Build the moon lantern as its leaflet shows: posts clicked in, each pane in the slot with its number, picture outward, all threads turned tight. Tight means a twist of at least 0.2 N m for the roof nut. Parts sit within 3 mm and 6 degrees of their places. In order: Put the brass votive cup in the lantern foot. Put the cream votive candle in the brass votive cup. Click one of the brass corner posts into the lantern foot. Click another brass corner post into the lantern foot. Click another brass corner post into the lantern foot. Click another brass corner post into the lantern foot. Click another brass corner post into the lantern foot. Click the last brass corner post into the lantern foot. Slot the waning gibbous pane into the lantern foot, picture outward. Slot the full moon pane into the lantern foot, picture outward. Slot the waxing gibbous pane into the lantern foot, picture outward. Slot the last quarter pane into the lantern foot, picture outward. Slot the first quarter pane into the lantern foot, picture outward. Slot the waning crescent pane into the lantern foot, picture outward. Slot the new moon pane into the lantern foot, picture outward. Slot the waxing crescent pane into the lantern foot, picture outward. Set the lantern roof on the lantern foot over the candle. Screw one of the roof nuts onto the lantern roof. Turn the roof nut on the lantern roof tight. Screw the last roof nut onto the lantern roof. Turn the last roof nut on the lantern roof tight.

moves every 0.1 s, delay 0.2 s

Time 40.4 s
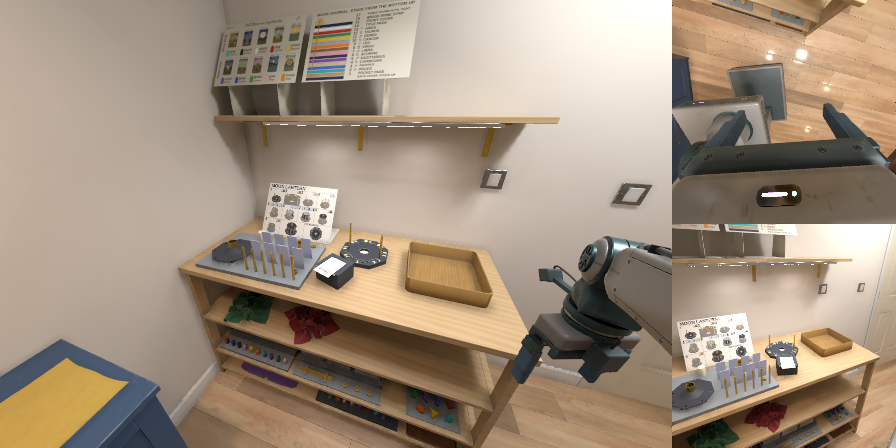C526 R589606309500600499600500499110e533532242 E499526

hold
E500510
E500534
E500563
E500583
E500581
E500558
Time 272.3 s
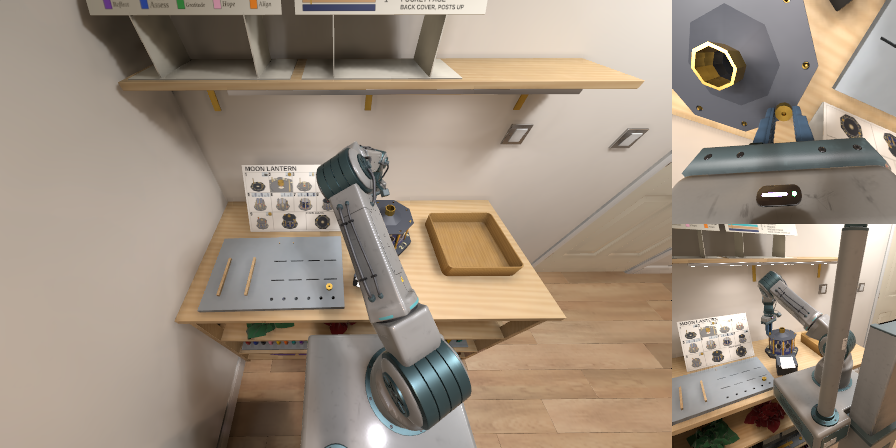C549 R532671417500600499410499457024e500573344 E499549

R496499499500513501500
R496499499500508501500
hold
hold
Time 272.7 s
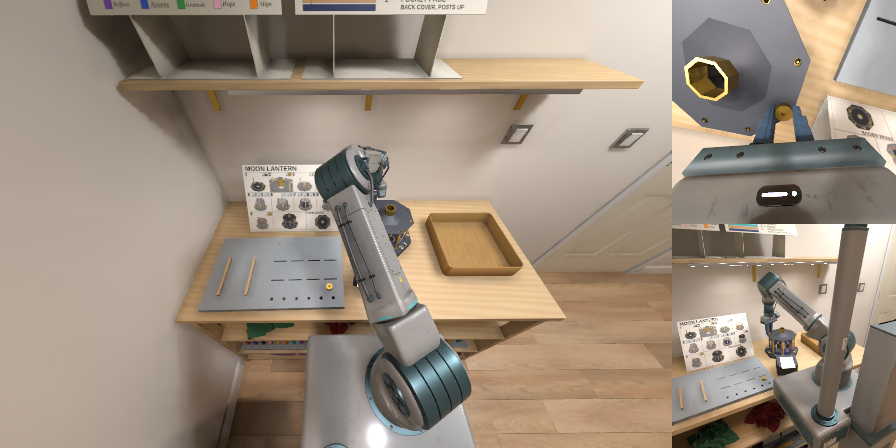C549 R533671417500600499404499472024e499574345 E499549

R495499499500505501500
R495499499500511501500
R495499499500514501500
R495499499500513501500
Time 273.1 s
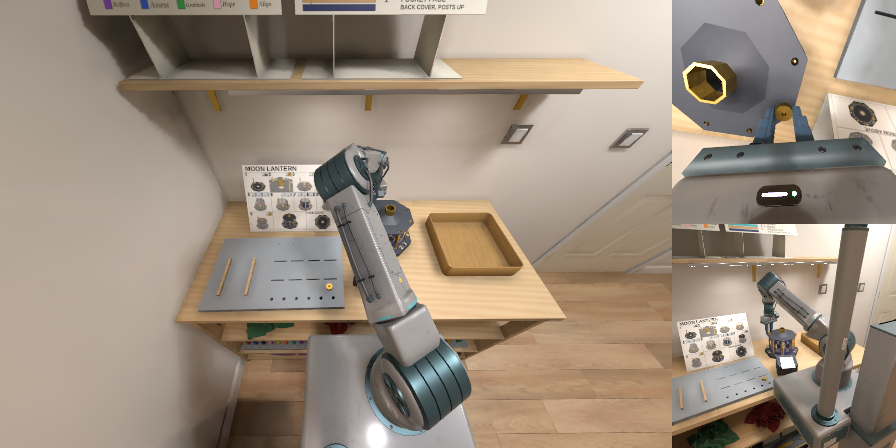C549 R532671417500600499402500480024e499575344 E499549

R495499499500508501500
hold
hold
R495499499499505501500
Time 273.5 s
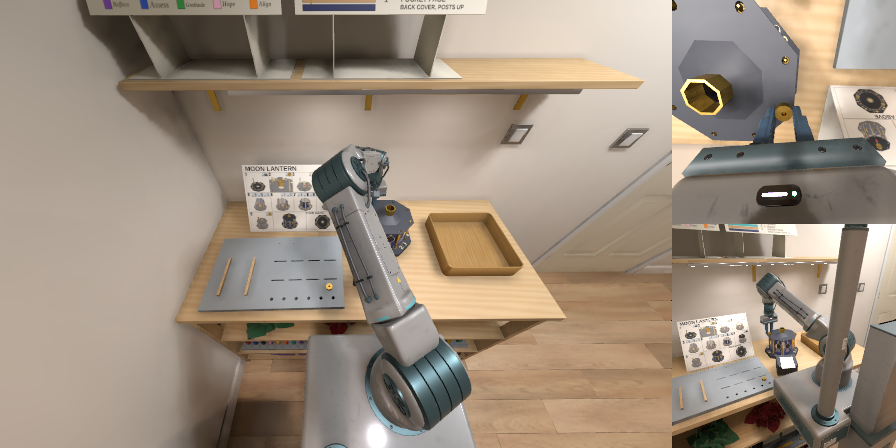C549 R533671417500600499400500492024e498575344 E499549

R495499499499511501500e494504499
R495499499500513501500
R495499499500513501500
R495499499500508501500
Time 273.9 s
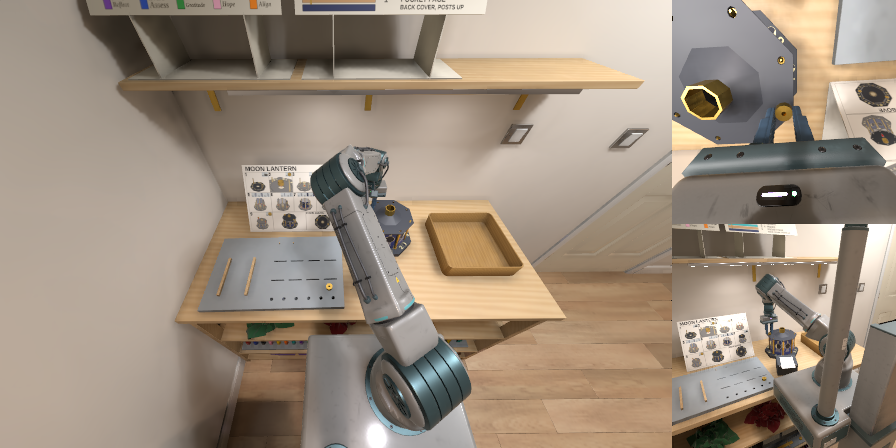C549 R533671417500600499400500504024e496577345 E499549

hold
hold
R494499499500506501500
R494499499500511501500
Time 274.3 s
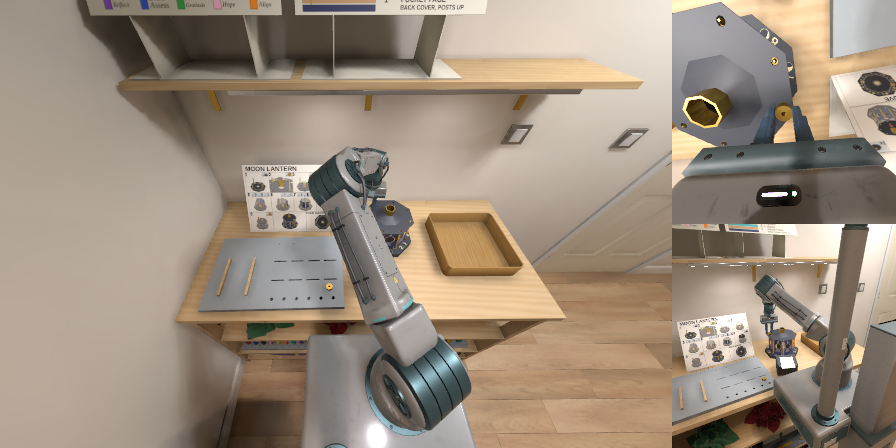C549 R533671417500600499401500512023e496577345 E499549

R494499499500513501500
R494499499499512501500
R494499500499508501500
R494499500
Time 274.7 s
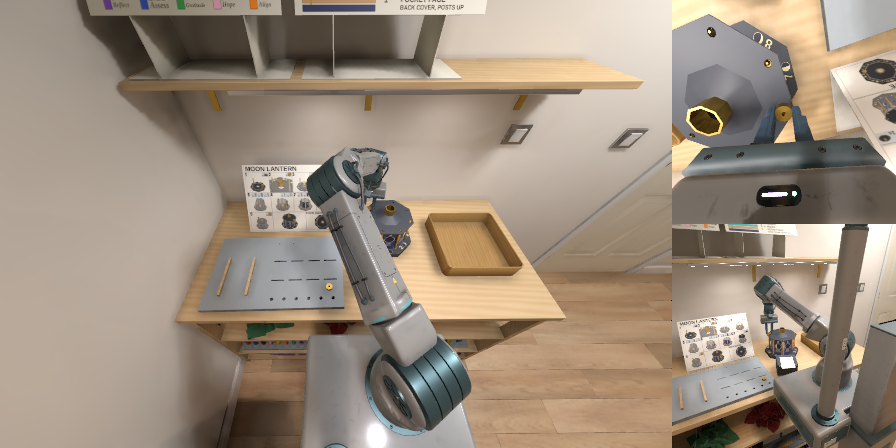C549 R533671417500600499404501529022e495578345 E499549

hold
hold
R499500500500500500504
hold
hold
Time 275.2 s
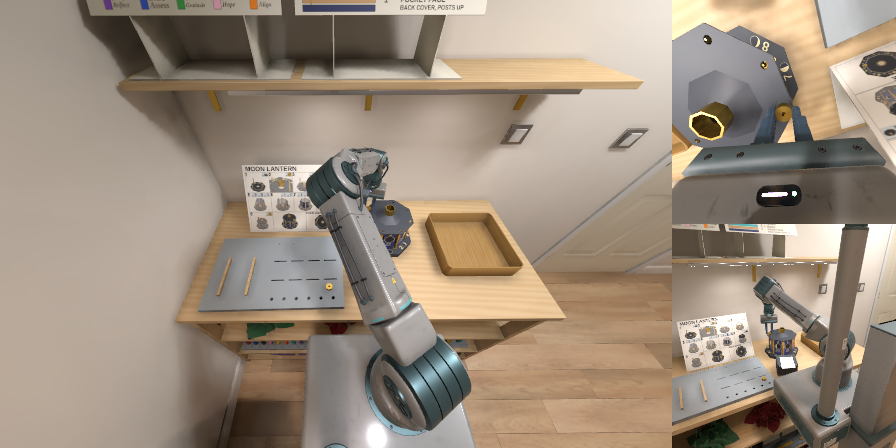C549 R533671417501600498405501532022e495579345 E499549

hold
R500500500500500500500
hold
hold
hold
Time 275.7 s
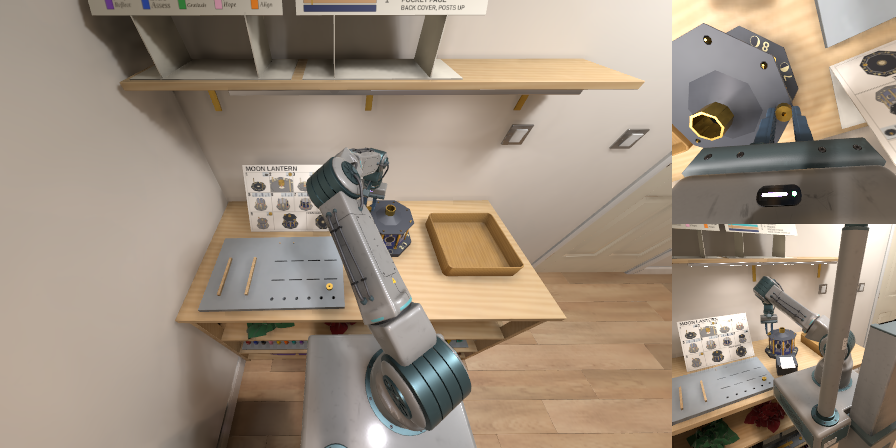C549 R534671417501600498406501533022e495579345 E499549

R497500500500477502512
R495499500500455502500
R497499500500445501500
R499499500500448500500
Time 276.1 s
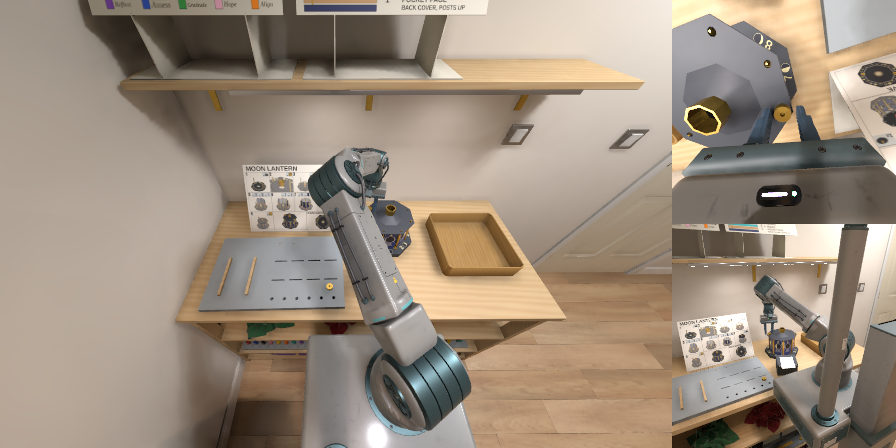C549 R532671417499600498400499503034e497576345 E499549

R500500500500467500500
R500500500500488501483
R500500499500503501500
R500500500500510500500
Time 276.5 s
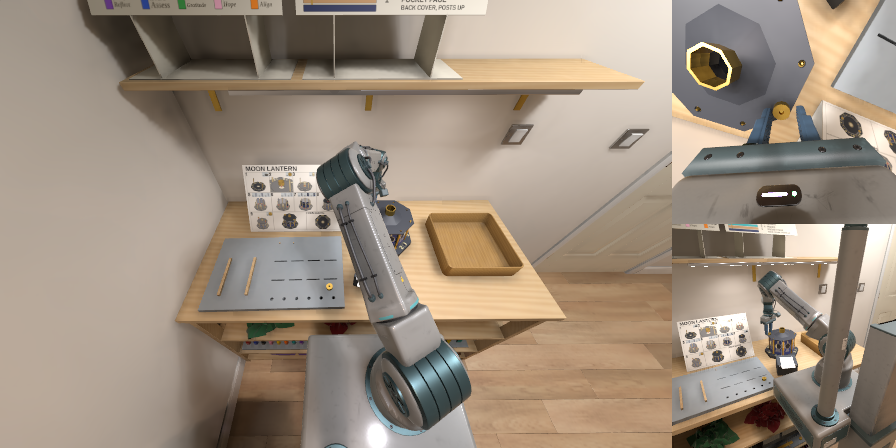C549 R532671417499600498410499456029e501573345 E499549

R497500499500514500500
R497500499500514500500
R496500499500510501492
hold
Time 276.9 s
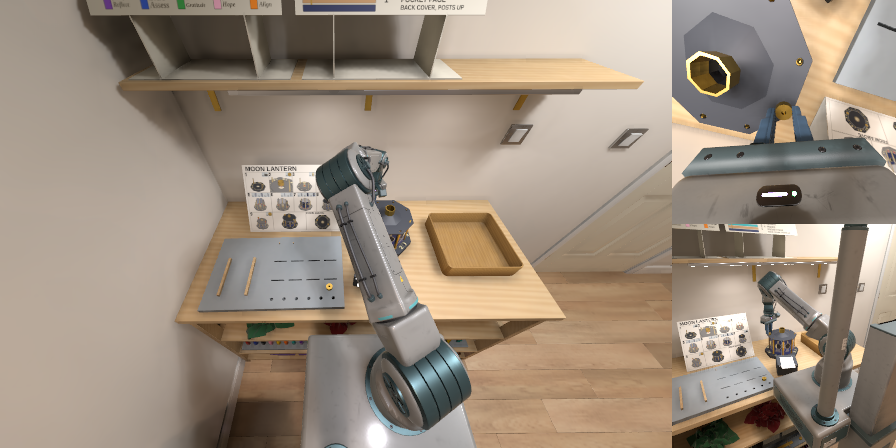C549 R532671417500600499405499470022e500574345 E499549

hold
R500500500500500500500
hold
hold
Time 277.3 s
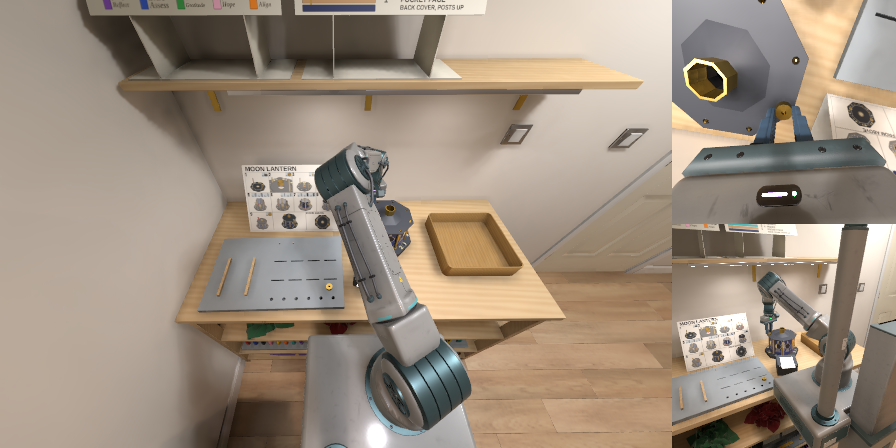C549 R532671417500600499404499472022e499574345 E499549

R499500500500500500504
R500500500
hold
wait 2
R500500500500500500518
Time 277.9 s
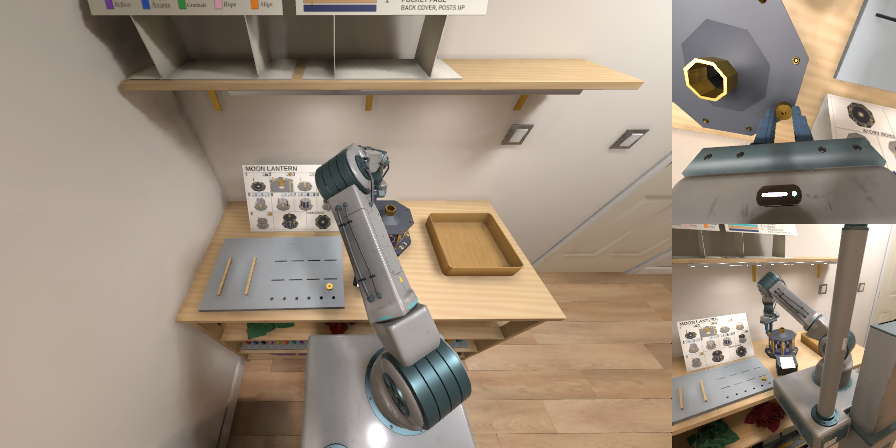C549 R533671418500600499404500472022e500574345 E499549

hold
hold
R499491499500501501500
R497478498
R492471488500494500500
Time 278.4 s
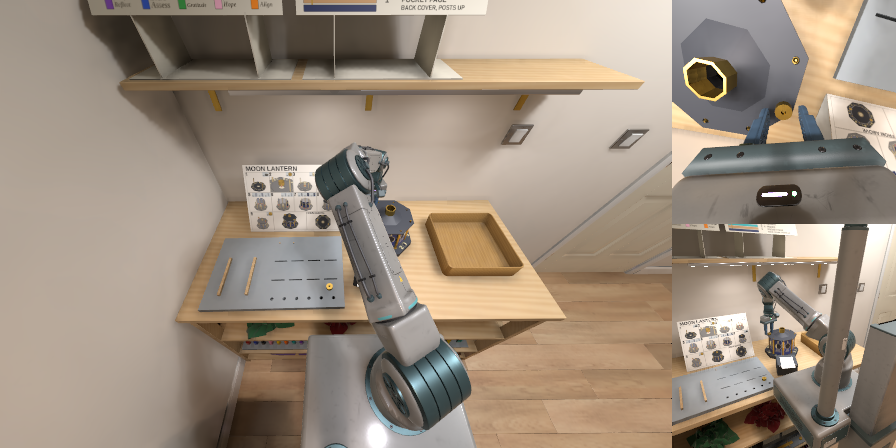C549 R533670417499600499404499473040e500574344 E499549

R485475473500483500506
R478487459500472500500
R475502452500466499500
R473513449500464499500
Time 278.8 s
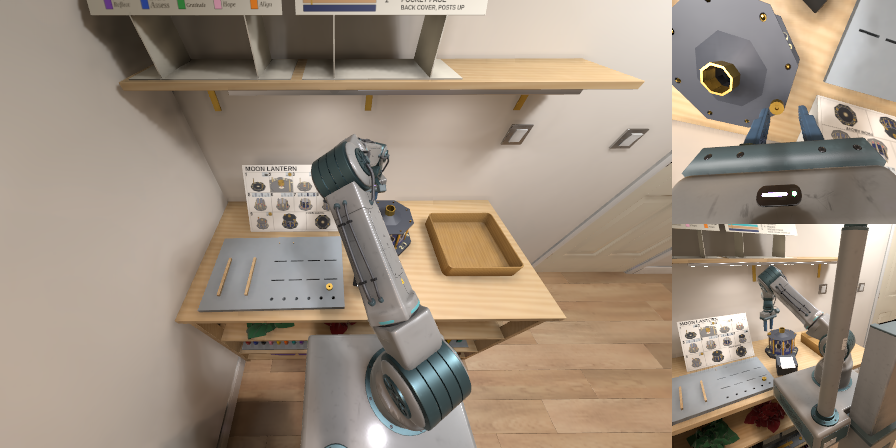C549 R528661411499600499409499458046e497562335 E499549

R472516449500464500500
R472515448500463500500
R472515448500463500500
R471516448500463500500
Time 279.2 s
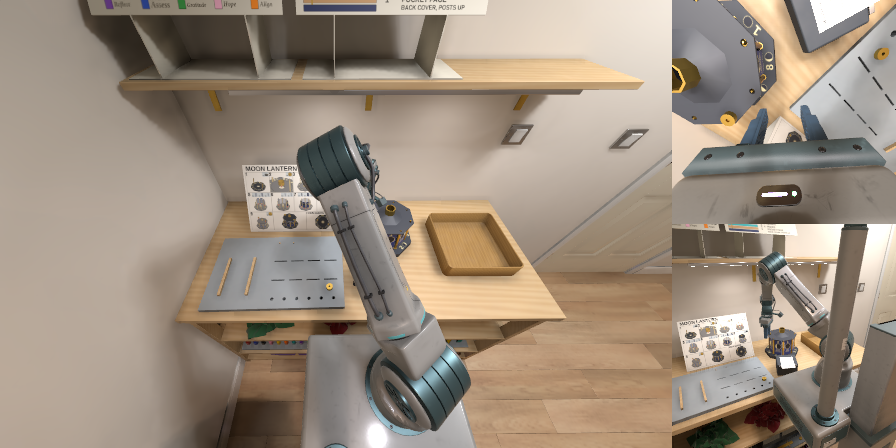C549 R516666390499600500442500419046e495550323 E499549

R471516449500464500500
R472517448500464500500
R472518448499464500500
R473523451499465500500
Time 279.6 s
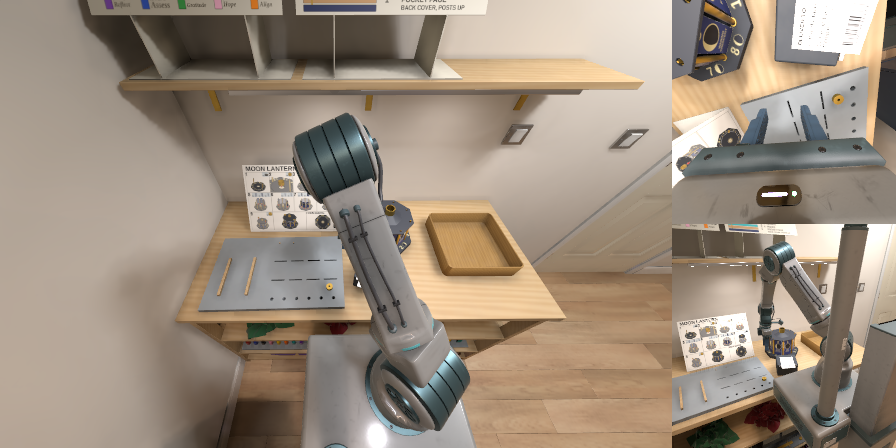C549 R503672369499600500491500400046e495543314 E499549

R475529455500468500500
R481534465500475500500
R487536476500483500500
R493533487499491500500
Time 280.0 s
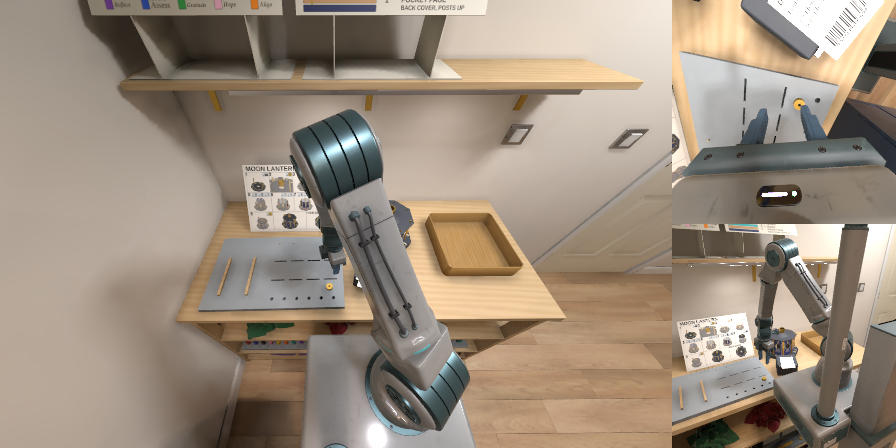C549 R492682349499600500538500408046e494543314 E499549

R497527494499496500500
R499516498
R500507500
hold
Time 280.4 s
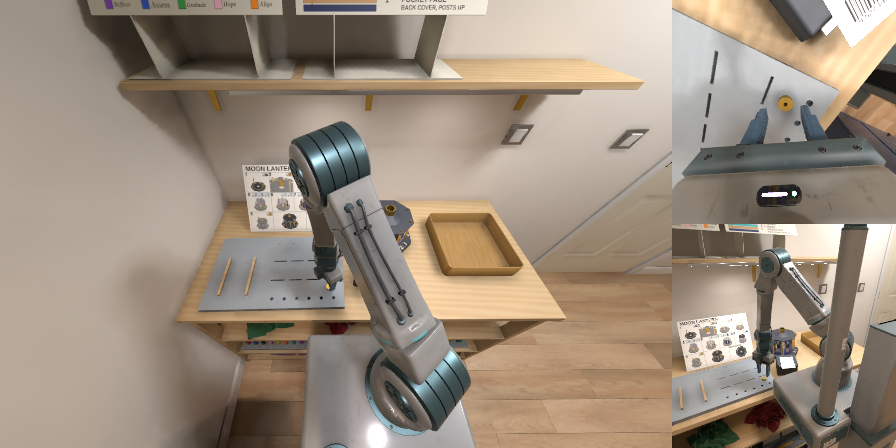C549 R489694344500600499550499413046e493551322 E499549

hold
R500501500
R502508499
R503514498499499500500
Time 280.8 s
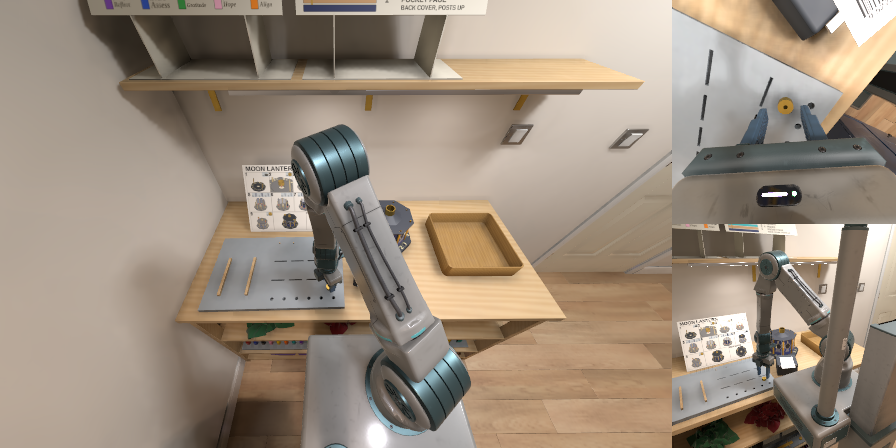C549 R489695344499600499549500413046e493551323 E499549

R503514499
R501509500
hold
R500501500
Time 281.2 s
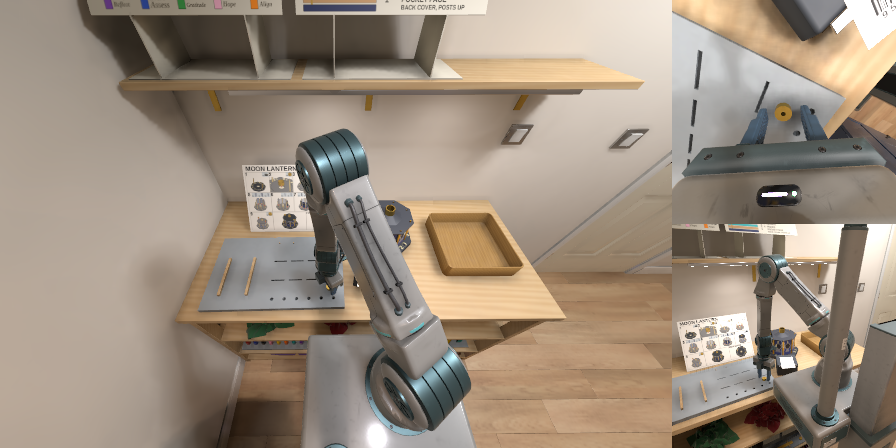C549 R490700344499600498550499413046e494555327 E499549

hold
R500500499500500500471
hold
hold
hold
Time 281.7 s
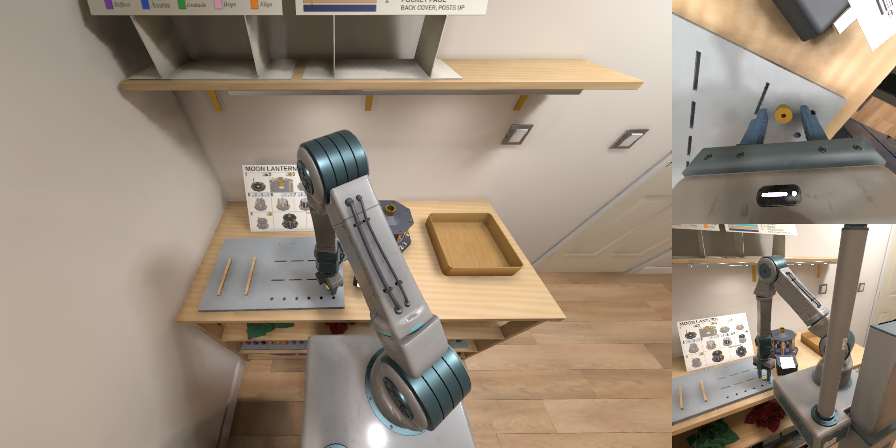C549 R490700344499600498550499413028e494555328 E499549

hold
R500500500500500500492
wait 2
R500486500
R502470502500499500500
R510455507500492500500
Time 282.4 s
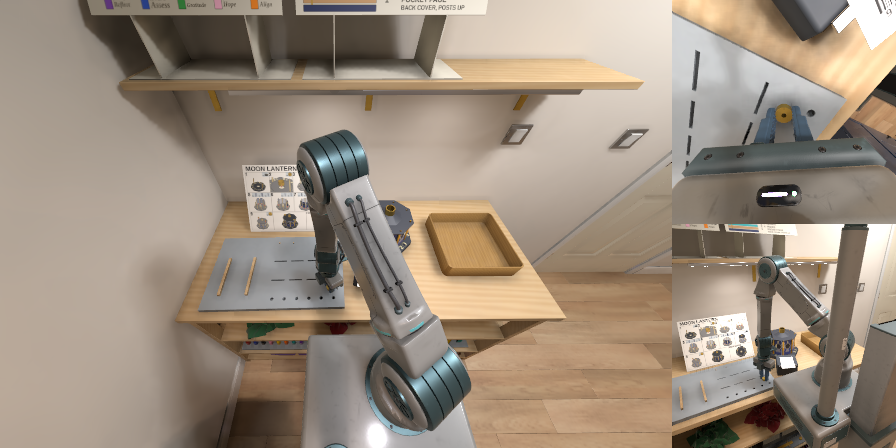C549 R490700344499600498550499413022e494554326 E499549

R520451513500484499500
R533456522500475499500
R541466528500468499500
R546476532500464499500
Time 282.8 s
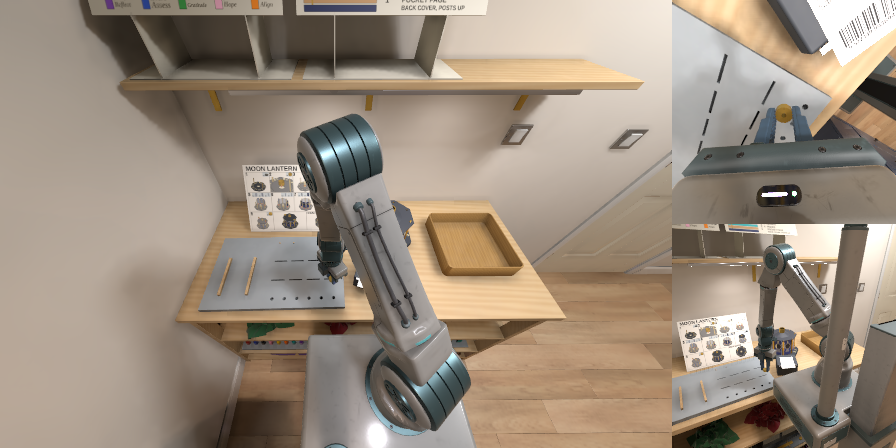C549 R496682348500600499563499422022e501541314 E499549

R547482533500463499500
R546486532500463500500
R546487532501463500500
R546487532501464500500
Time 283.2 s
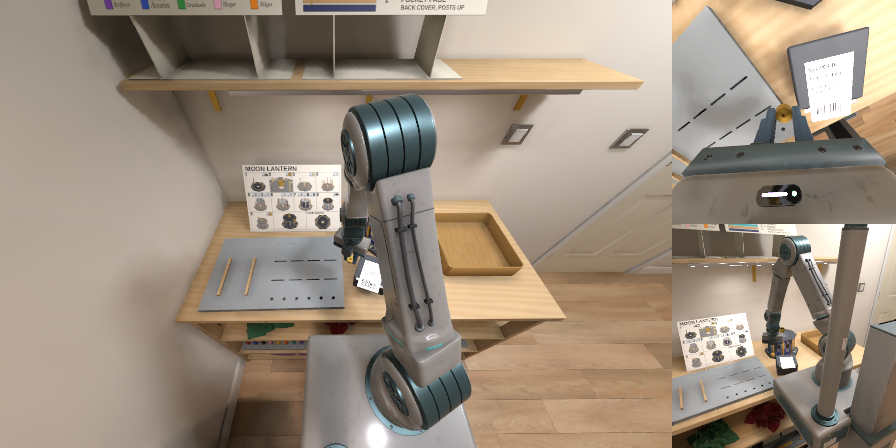C549 R514673360501600499593499463022e517538317 E499549

R545486532501464500500
R545487532500463499500
R546487531500463499500
R545487531500463500500
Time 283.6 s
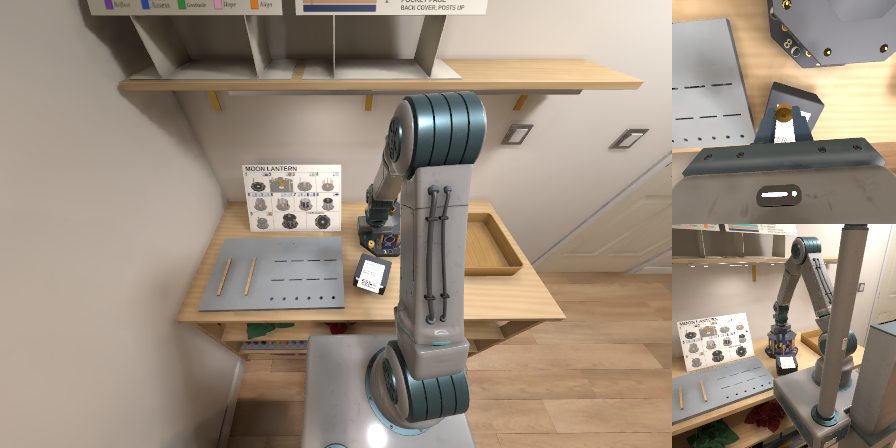C549 R533667373500600500599500514022e531539320 E499549

R545487531500463500500
R545487531500463500500
R545488531500463500500
R543490530500464500500
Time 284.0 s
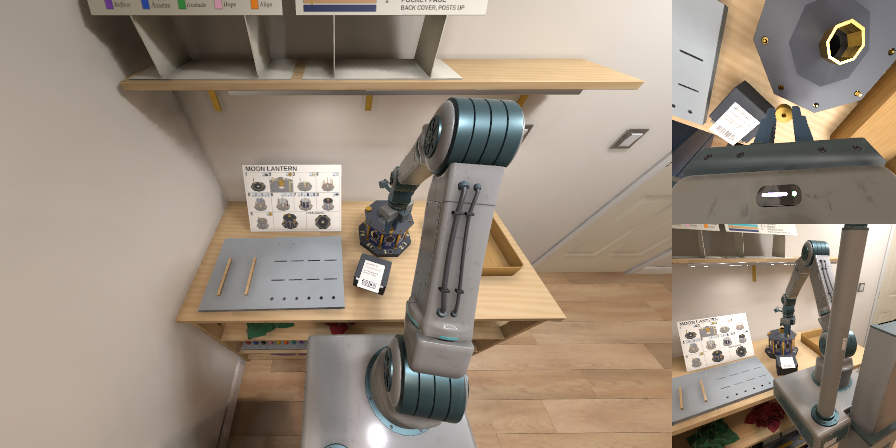C549 R551662386500600500578500562022e545542324 E499549

R540496528499467500500
R530508521499476500500
R519518513500485500500
R508520506501492500500
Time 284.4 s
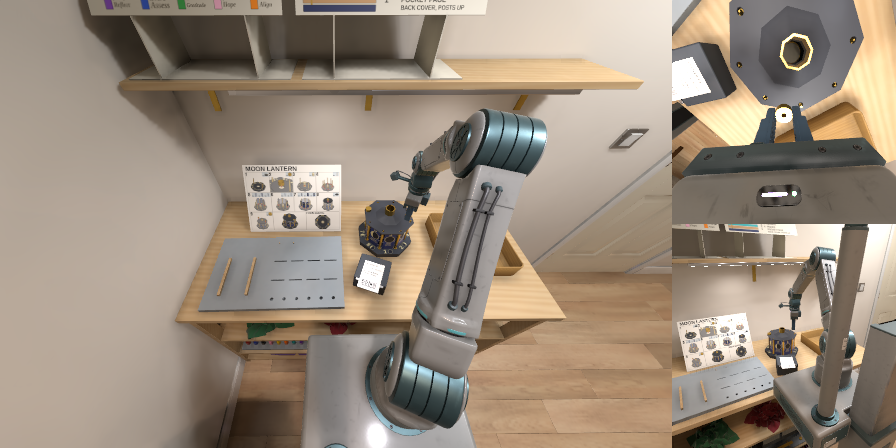C549 R569659397499600499540502592022e557550329 E499549

R502515502
R500509500
hold
hold
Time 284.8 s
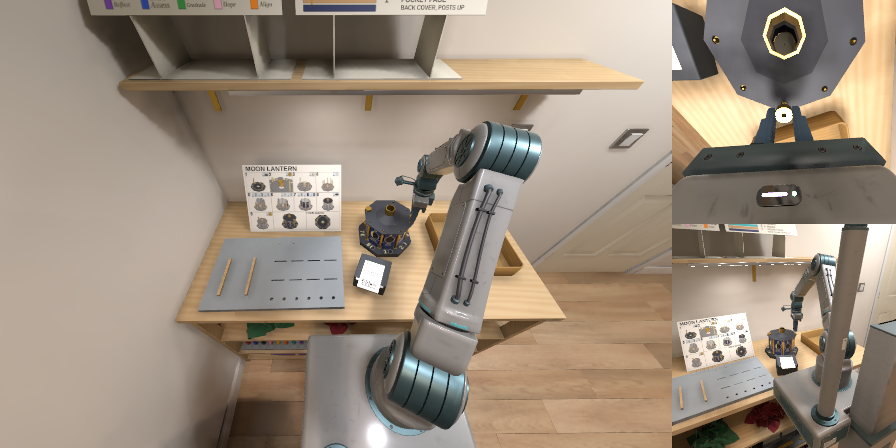C549 R572667400499600499531501595022e560554331 E499549

hold
R499499500
R498499500
R498501500
R499503501
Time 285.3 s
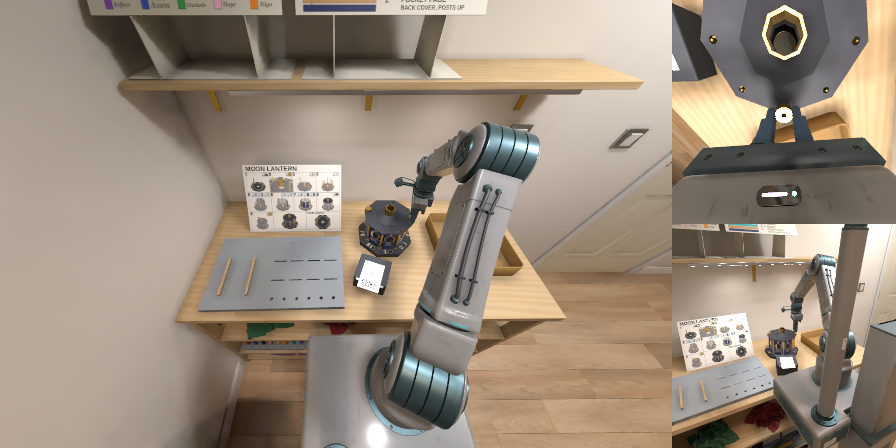C549 R572667400499600499531501595022e560554331 E499549

R500505500
R500505500
R500505499
R500505500
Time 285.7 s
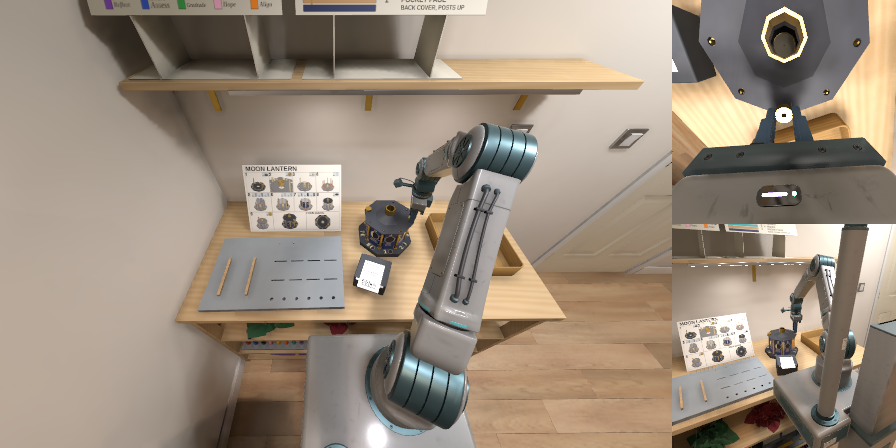C549 R572668400499600499531501595022e560555332 E499549

R500505500
hold
hold
R499500500500522500500
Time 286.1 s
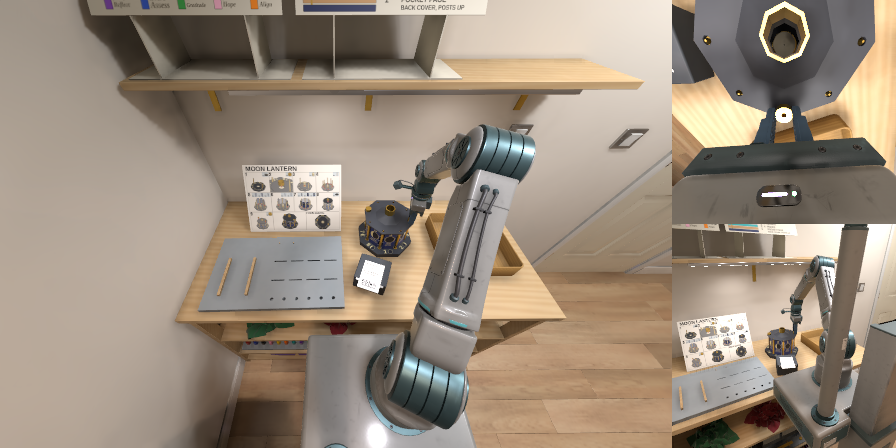C549 R572670400499600500531501595022e560556333 E499549

R499500500500544500500
R499499500500555500500
R499499500500556500500
R499499501500556500504
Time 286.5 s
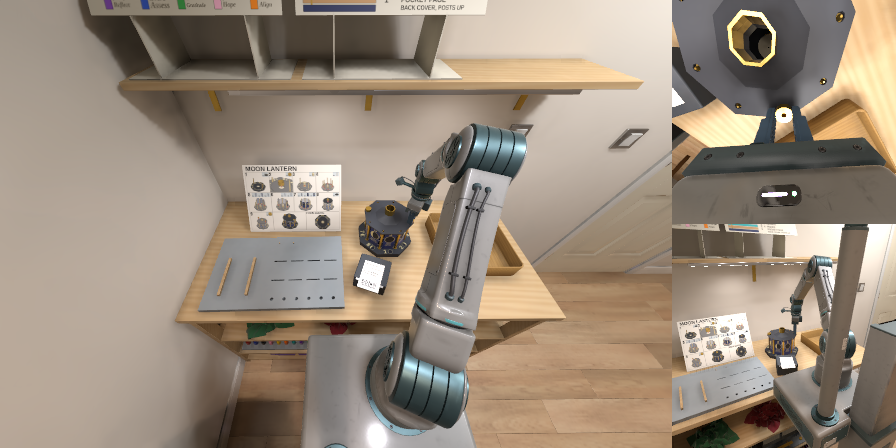C549 R572670400499600499572501569022e556555334 E499549

R499499501500556500500
R499499501500556500500
R499498501500556500500
R499498501500556500500
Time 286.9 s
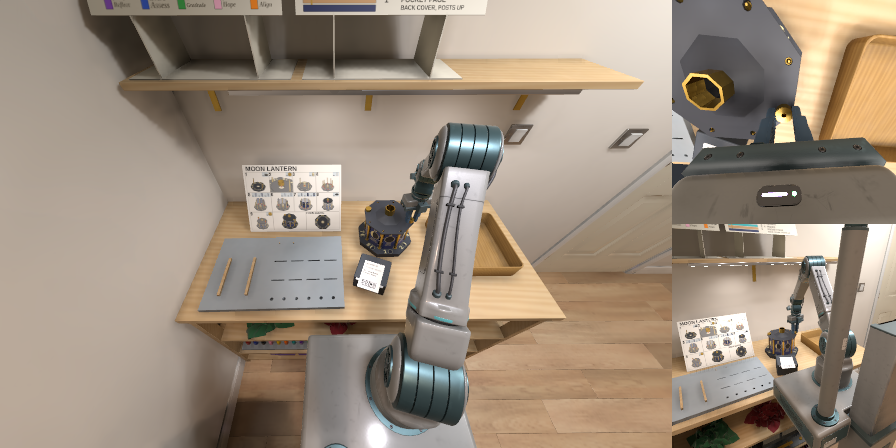C549 R572670399499600499599501486022e548555336 E499549

R499498502500556500500e477504506
R499498502500556500500
R499497502500556500500
R499497502500556500500
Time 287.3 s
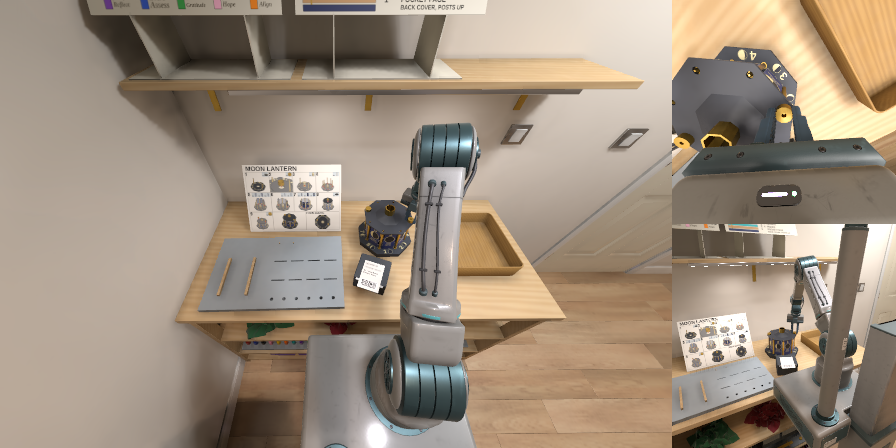C549 R572670399499600499567500426022e540556339 E499549

R499497502500556500500
R498497502500556500500
R498497502500556500500
R498497502500556500500
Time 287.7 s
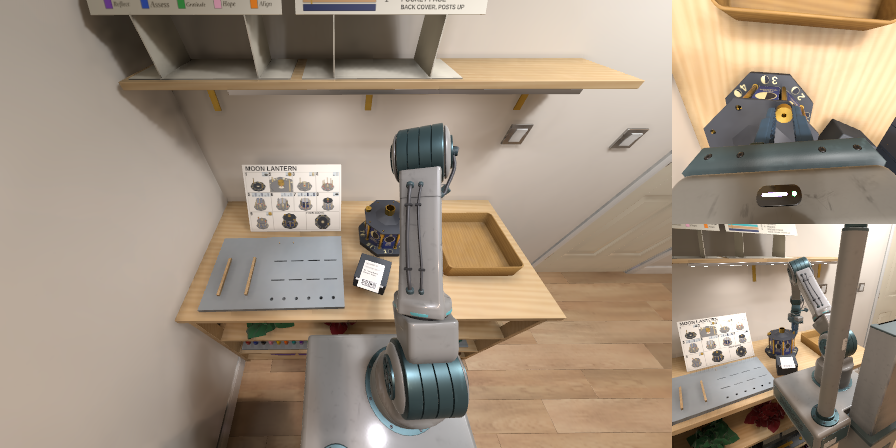C549 R572671399499600499493499400022e532559341 E499549

R498496502500556500500
R498496502500556500500
R497496502500555500500
R497496502500555500500
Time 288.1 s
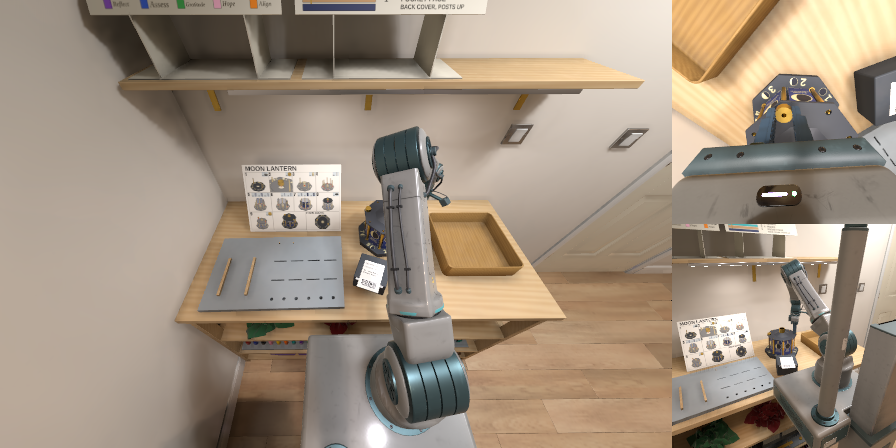C549 R572671399499600499423498436022e525562343 E499549

R497496502501556500500
R496496502501556500500
R495496502500552500500e482511504
R495496502500534501500e487508503
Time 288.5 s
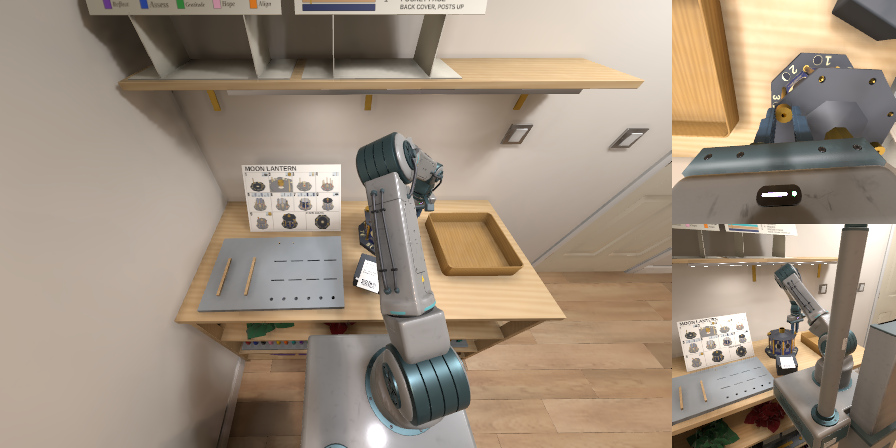C549 R572671399499600499400499510022e518567346 E499549

hold
hold
hold
R499499500500500500500
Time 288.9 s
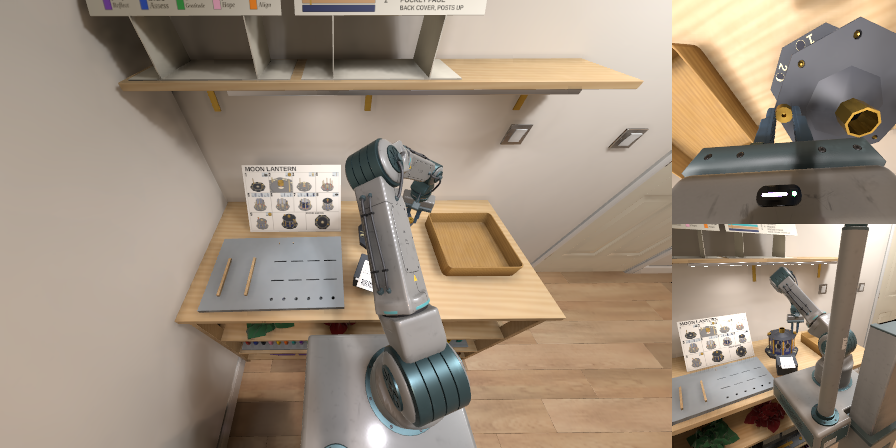C549 R572671399499600498408500540022e515570347 E499549

hold
hold
hold
R500500500500500500500
hold
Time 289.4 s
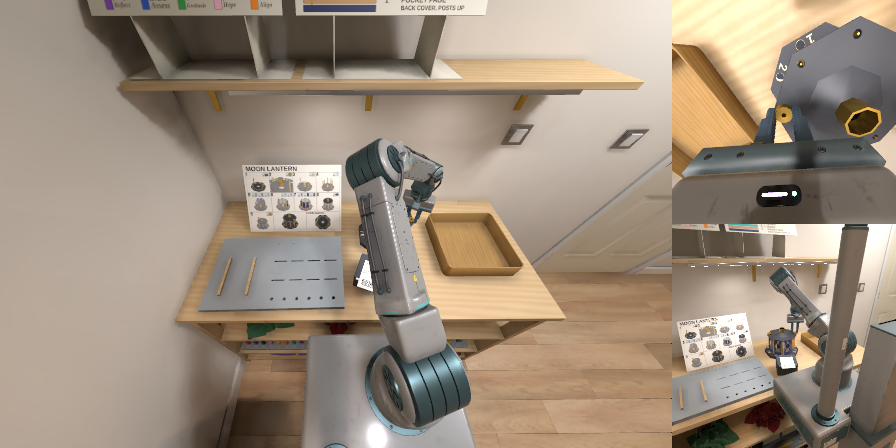C549 R573671399500600498408500540022e515570347 E499549

hold
hold
R500500500500500500500 B500500500
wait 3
R497498501501475501512
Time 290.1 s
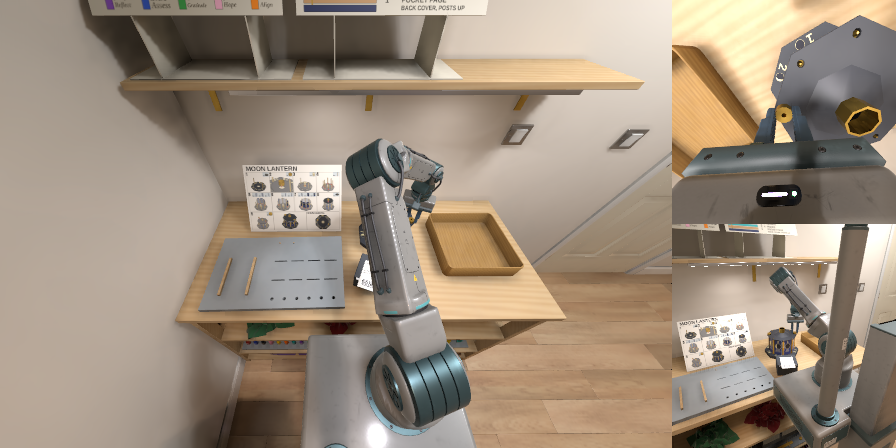C549 R573671399500600499409500541022e516570347 E499549

R496496502501451501500
R498497501500441500500
R500499500500441499500
R500500500500441500500
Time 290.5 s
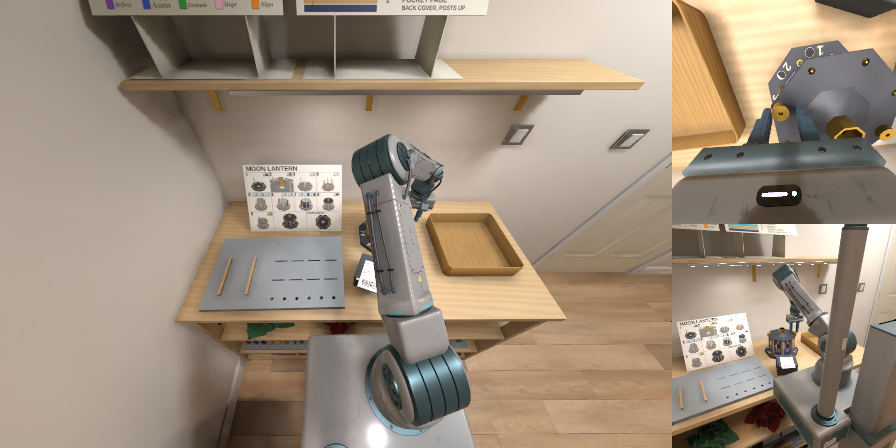C549 R572670400499600499401499488034e520566345 E499549

R501500499500441500500
R501500499500442500500
R500500499500442500500
R501500499500441500500
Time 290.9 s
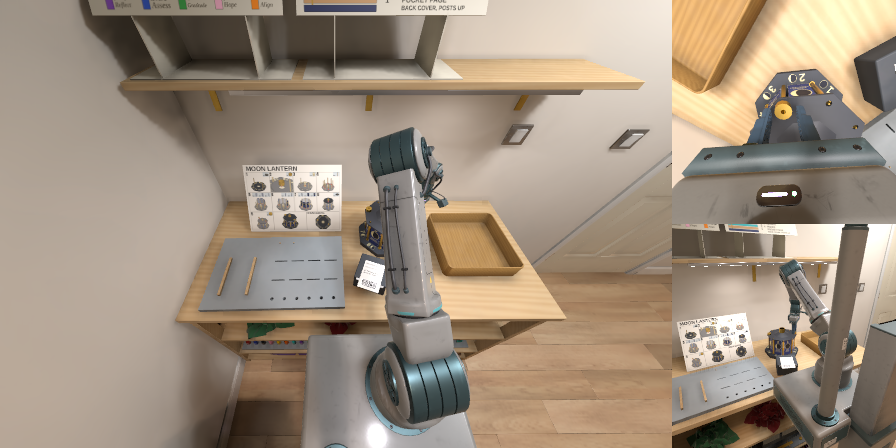C549 R572670400499600499442499418034e527561343 E499549

R501500500500441500500
R501500500500442500500
R500500500500442500500
R500500499500441500500
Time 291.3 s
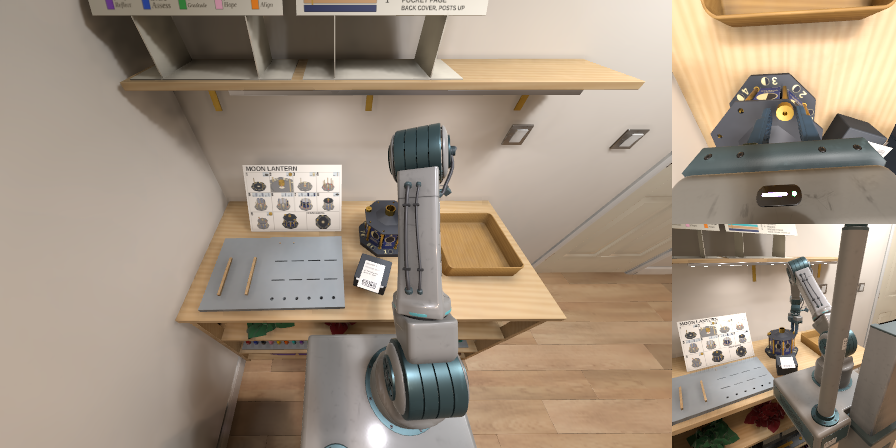C549 R572670400499600499532500405034e535558340 E499549

R501500499500441500500
R501500499500442500500
R501500500500442500500
R500501500499441500500
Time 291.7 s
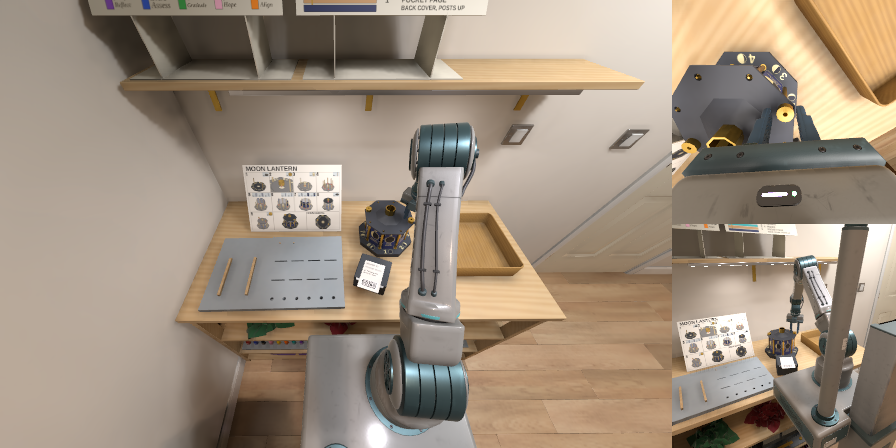C549 R572670400499600499587501451034e543556338 E499549

R500501500499441500500
R500501499500442501500
R501500499500442501500e517499495
R501500499500441500500
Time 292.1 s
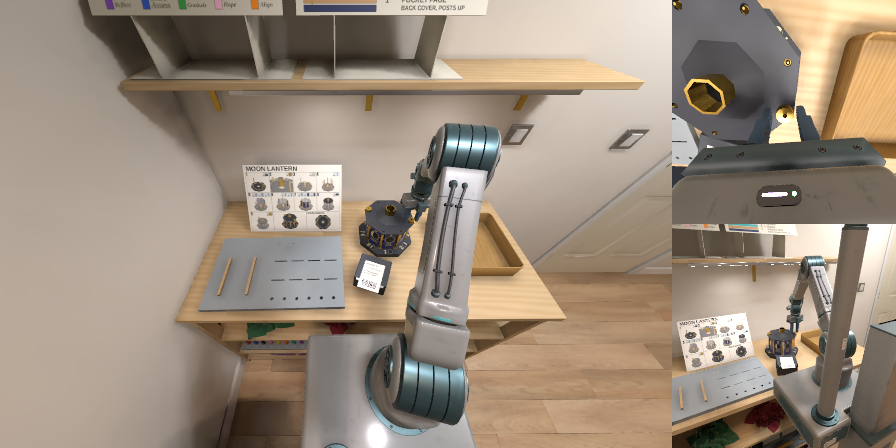C549 R572670400499600499595501532034e552555335 E499549

R500501500500441500500
R500501500500442500500
R501500500500442501500
R500500500500441501500
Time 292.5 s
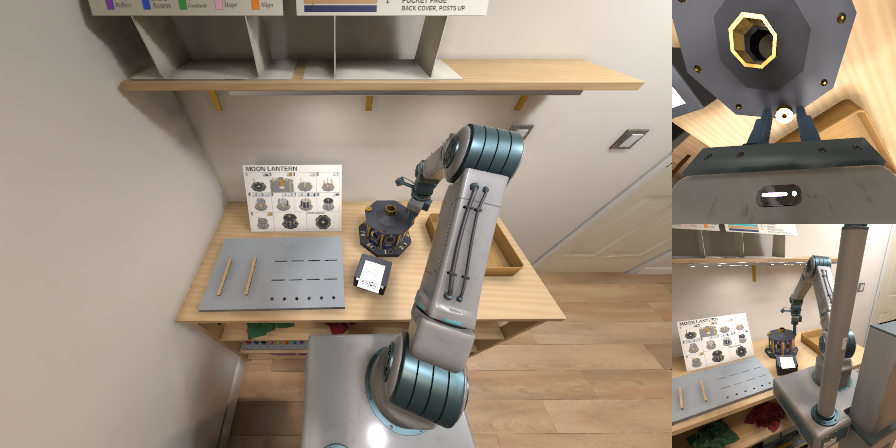C549 R572670400499600499540501592034e559556334 E499549

R500501499500441500500
R500501499500442500500
R500501499500442501500
R500500500500441501500
